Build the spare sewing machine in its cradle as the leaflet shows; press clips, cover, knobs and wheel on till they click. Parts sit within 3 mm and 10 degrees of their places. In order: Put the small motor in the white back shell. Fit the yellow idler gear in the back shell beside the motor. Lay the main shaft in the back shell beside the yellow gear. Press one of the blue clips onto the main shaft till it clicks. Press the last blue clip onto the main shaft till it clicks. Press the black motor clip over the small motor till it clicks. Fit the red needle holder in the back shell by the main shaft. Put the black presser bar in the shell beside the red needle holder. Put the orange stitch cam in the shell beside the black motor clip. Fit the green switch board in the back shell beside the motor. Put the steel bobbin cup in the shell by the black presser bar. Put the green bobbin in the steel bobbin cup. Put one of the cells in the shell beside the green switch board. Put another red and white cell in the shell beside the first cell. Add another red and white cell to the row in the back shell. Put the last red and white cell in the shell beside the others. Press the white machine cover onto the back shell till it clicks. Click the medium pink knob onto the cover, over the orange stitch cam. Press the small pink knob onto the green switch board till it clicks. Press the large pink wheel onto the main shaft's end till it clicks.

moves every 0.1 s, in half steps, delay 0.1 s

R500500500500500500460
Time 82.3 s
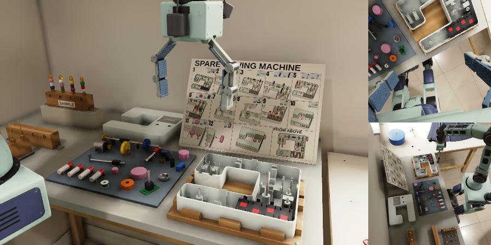C522 R504547391500600500579500439138e428440367

R492504507500502500460
R482510520500506500460
R469516536500510500460
R457522548500516500460
R446528559500524500460
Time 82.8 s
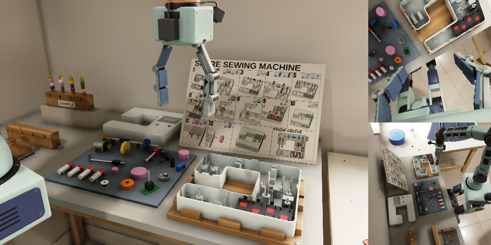C522 R498550398500600500574500433090e426440367

R438532571500530500460
R433534575500536500460
R431536576502540499471
R433536575503542501500
R433536575503544501500
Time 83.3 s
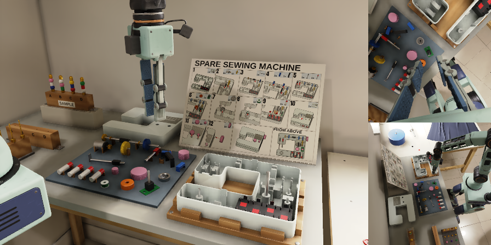C522 R478561421500600500543500410032e424440371

R433536575503546501500
R433534573503546501500
R433534575501546502500
R432536577500546500500
R433536575502544499500
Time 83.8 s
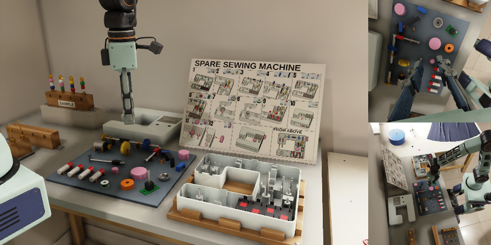C522 R461570440500600499505499400032e426443382

R433534575503542501500
R433536575503540501500
R433538575503538501500
R436538571503534501500
R439540568503528501500
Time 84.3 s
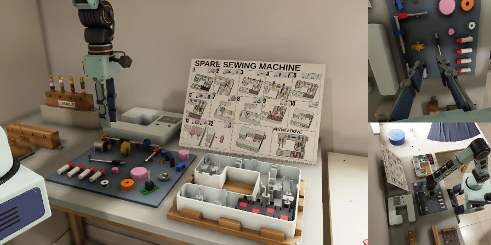C522 R443580460500600500469500405032e424449399

R450536557500518500500
R463530541
R479520524503502501500
hold
R500500500
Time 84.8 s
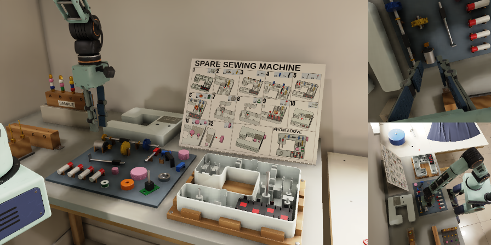C522 R434587470500600500461500408032e421454409

hold
hold
R500512500
R497530503503498501500
R498544505
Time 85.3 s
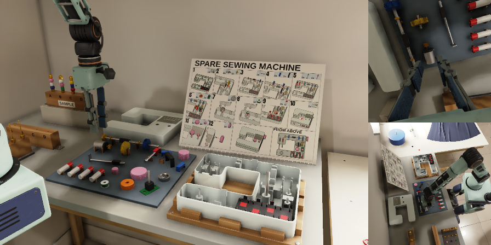C522 R434590470500600501462501408032e422455410

R499546503
R498540501
R500532500
R500524500
R501516502
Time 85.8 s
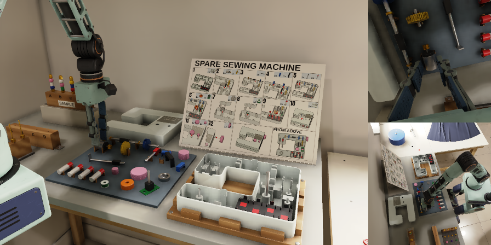C522 R434601470499600501462501407032e423460417

R500508500
R500504500
R500502500500500500483
hold
hold
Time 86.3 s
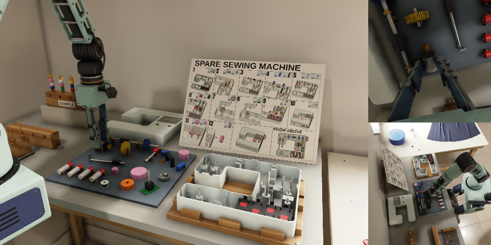C522 R434601470499600501462501407026e423461417

hold
hold
hold
hold
hold
R501488502
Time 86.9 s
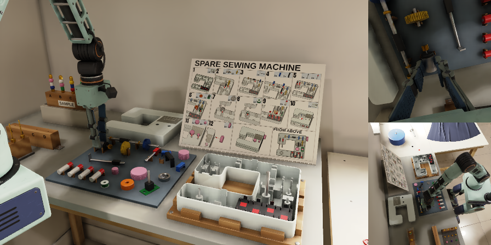C522 R434601470499600501462501407025e423461417

R504472498
R513456490
R529448482
R554452469
R576462454
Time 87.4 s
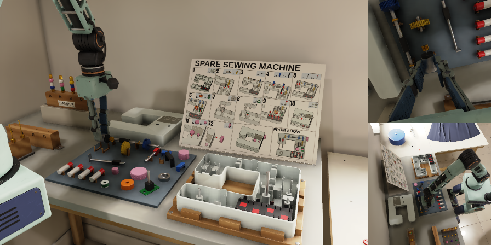C522 R438591468499600501462501407026e425454408

R587474447
R588484447
R592490450
R591492448
R591494448
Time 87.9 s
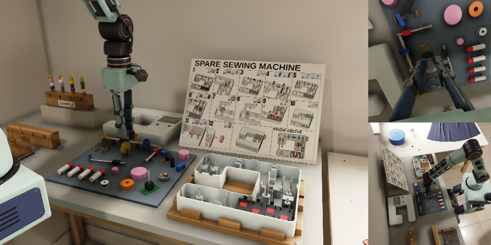C522 R463586453499600501462501407026e434451399

R589496448
R591496448
R591496448
R593496447
R591498448e544510480
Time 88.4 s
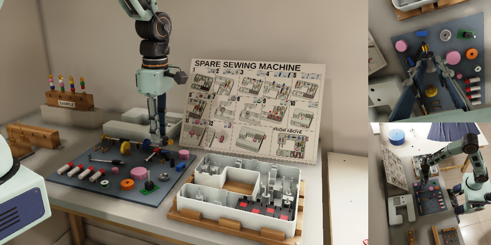C522 R488585439499600501462501407026e444452394

R591498448e546512479
R592496450
R589496448
R593496447
R593498447499502498500
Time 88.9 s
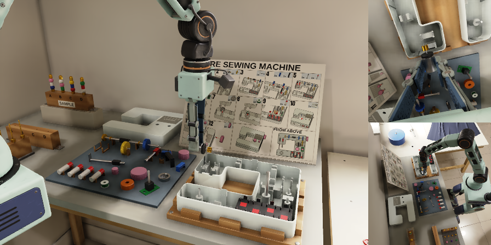C522 R513584424499600501462501407026e457457389

R589498448
R591498448
R591500448
R587502447
R579506450
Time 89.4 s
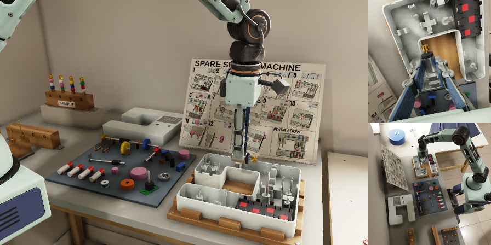C522 R538584409499600501461501408025e471465384

R562510462
R541510474
R521506487
hold
hold
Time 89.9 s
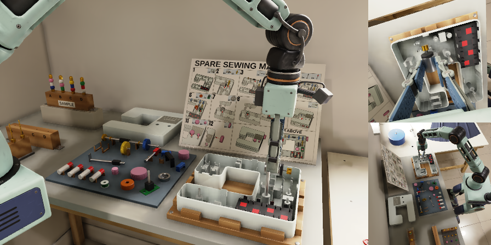C522 R551586401499600501461501408025e477471382

R498498501
hold
hold
R497506497
R493514494501500502500
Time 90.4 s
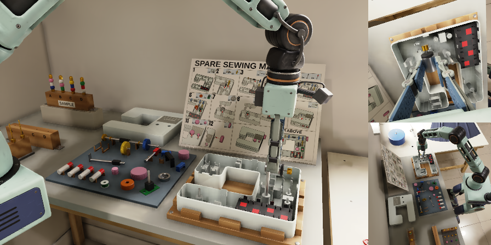C522 R550586401500600501462501408025e477471382

R496520495504502509500
R499522498506502515500
R502524499507500517500
R502520499505498513500
R504512498
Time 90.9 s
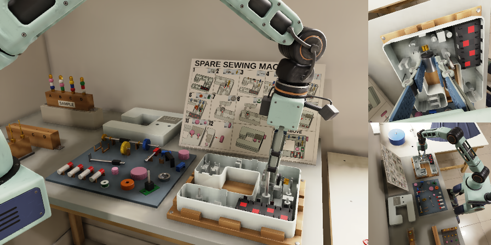C522 R550592400488599506461501408025e484478380

R504504498500500500500
R500502500496500491500
R498506501493500483500
R497506503493500483500
R496508502495500487500
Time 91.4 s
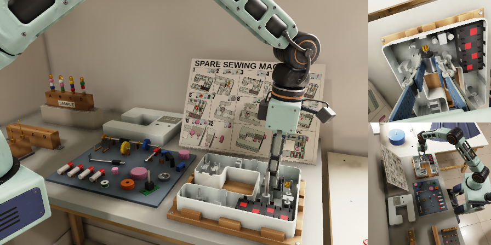C522 R550594401496600502461501408025e480475382

hold
hold
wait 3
R500502500
hold
hold
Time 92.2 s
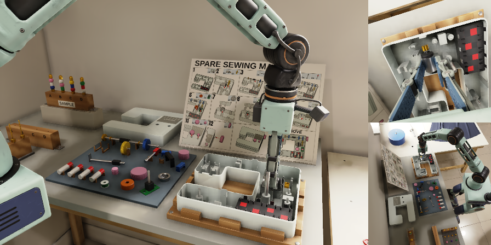C522 R550594401499600501461501408025e479474383

R498504501500502500510
R498504501500502500506
hold
hold
hold
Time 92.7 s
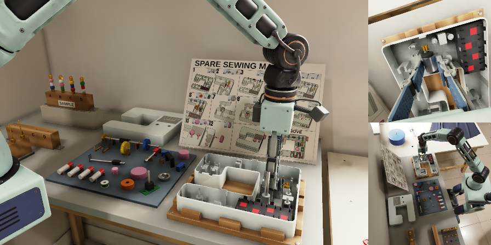C522 R549594401499600501461501408031e479474383

hold
R500486500
R496468502500498500500
R487448512500490500500
R472444522500480500500
R447456539500470500500e460458497
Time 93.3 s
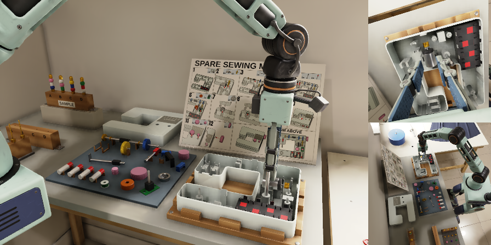C522 R546585403499600501468501405032e474468382

R425476550500462500488e455458501
R414490554498456501500e455464506
R412498555498456501500
R411502556501454502500
R411504556501452502500
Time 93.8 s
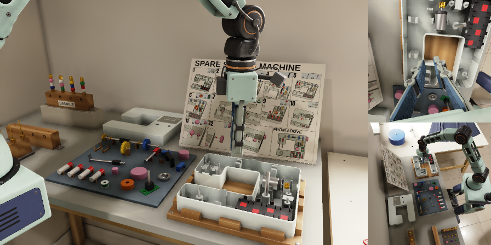C522 R526582417499600501504501400020e462458384

R412504553499452503500
R410506554499450503500
R412506555500450500500
R411506556500450500500
R411506556501452502500
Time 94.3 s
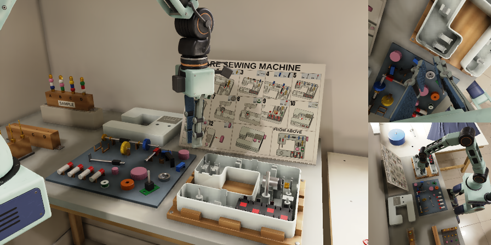C522 R501583432499600500549500413020e453454387

R412506553501454502500
R413508553501456502500
R412508553500456500500
R412508555500460500500
R411510556501464502500
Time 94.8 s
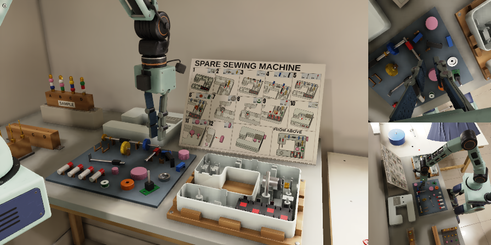C522 R477585447499600499581500442020e446453393

R415512552501470502500
R422514547500474500500
R438516538500486500500
R457514528501496502500
R479508513
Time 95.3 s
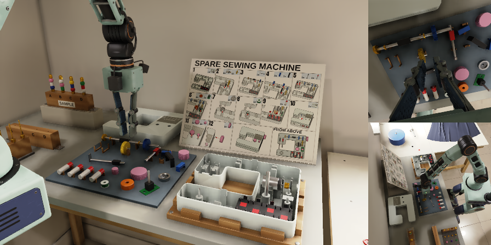C522 R457589460499600499592500461020e442455401

hold
hold
R500500500
hold
hold
hold
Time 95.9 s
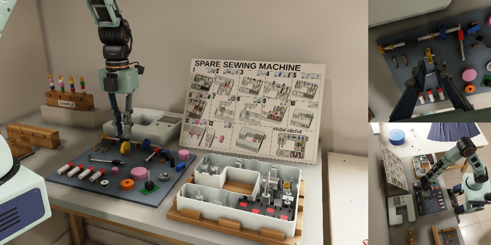C522 R455589460499600499592501461020e442455402

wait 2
R501516502
R500534504
R500538504
R500530500
R499520498
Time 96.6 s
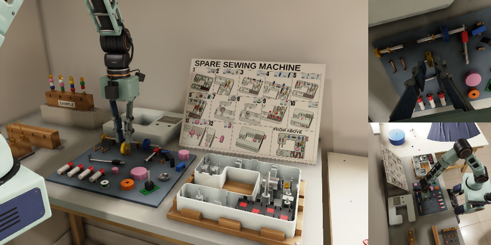C522 R455597461498600499592501461020e444459406

R499512498
R500506500
hold
hold
R500500500500498500480
hold
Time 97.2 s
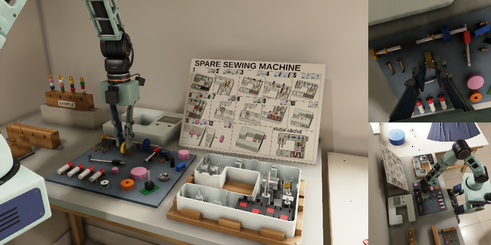C522 R455598461499600499592501462020e444460407

hold
hold
hold
hold
hold
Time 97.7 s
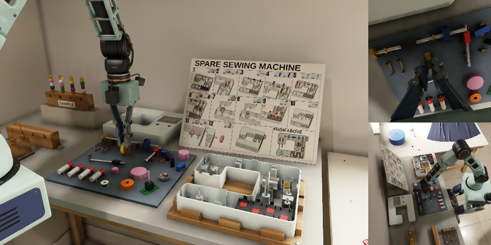C522 R455598461499600499592501462009e444460407

hold
R500486500
R502470499
R510456494e501480470
R525448488
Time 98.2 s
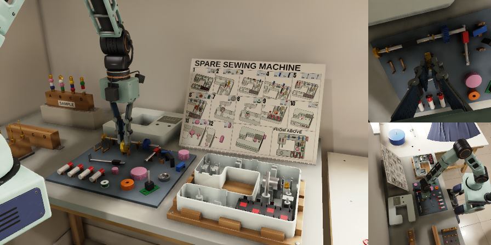C522 R455594461499600499592501462008e444457403

R551454473
R574464459
R589476453
R591486452
R591492452
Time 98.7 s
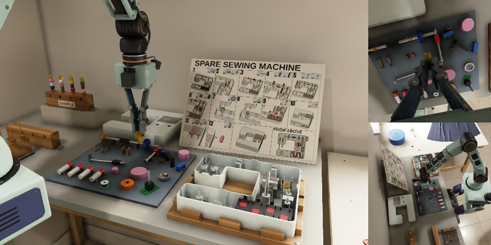C522 R473584451498600499592502462008e448453392

R590492450
R588494451
R591494452
R592494450
R590494450
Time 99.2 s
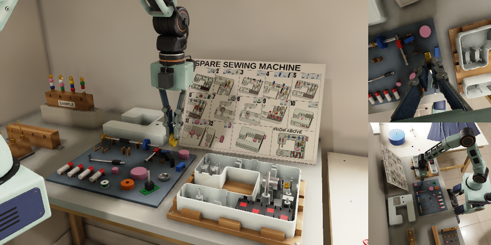C522 R498582437498600499592502462008e457455385

R590496450
R590496450
R590496450
R592496451e543526474
R592498451
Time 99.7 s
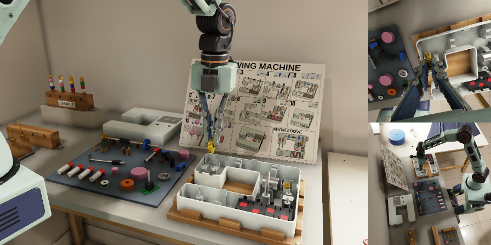C522 R523580424498600499592502462008e468461379

R590500450
R590500450
R588502451
R587506454
R578508457
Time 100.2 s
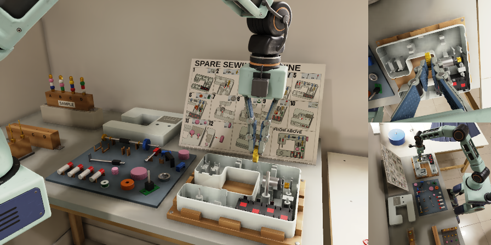C522 R548581410498600500592502462008e480472374

R563512464
R542514476
R523508486
hold
hold
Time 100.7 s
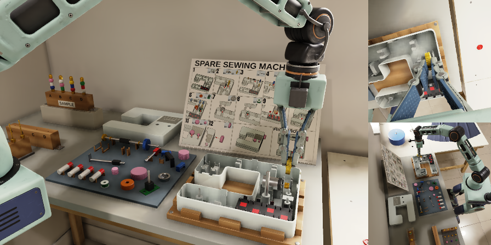C522 R560583403498600500593502462008e486479372

hold
R499514503
R498526501
R498526501
R500518500
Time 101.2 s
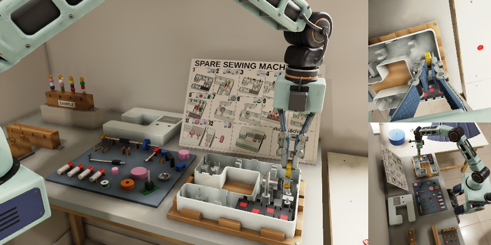C522 R560587403498600499592501462008e487481372

R500520500
R500524500
R498522501
R498514501
R500506500
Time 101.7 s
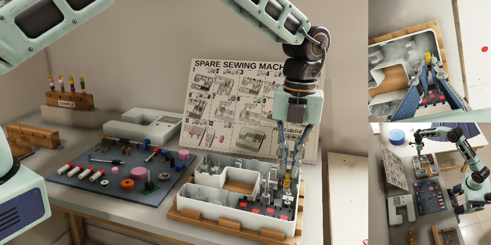C522 R560593403498600500592501462008e488483373

hold
hold
R500500500498500501510
R500500500498500501508
hold
hold
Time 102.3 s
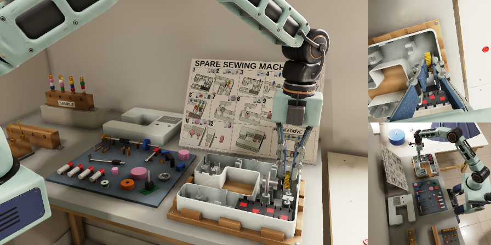C522 R560593403498600499592501462017e488483373

hold
hold
R500484500
R496464502500502500500
R481452512502510499500
R459452527500520500500
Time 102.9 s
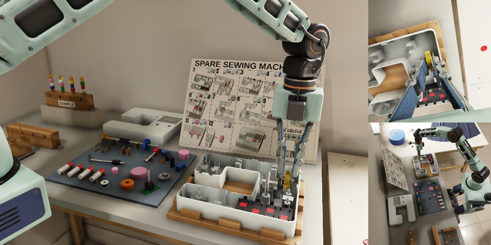C522 R558586404498600499591501459017e485479373

R436466544500530500500
R418484557500536500511
R410496560500538500500
R408500561501540502500
R408504559501542502500
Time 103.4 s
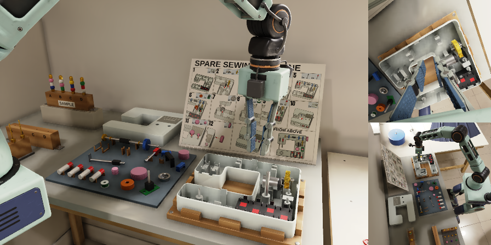C522 R539582417499600500575501434028e472465381

R410506560501542502500
R412508560501542502500e462478529
R410508560501544502500
R410508560501544502500
R410508560500544500500
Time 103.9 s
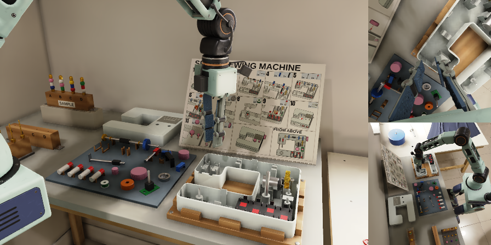C522 R514583434498600501542501409028e460459390

R410508560500544500500
R408508561501544502500
R410506560501544502500
R412508560501542502500
R410508560500538500500
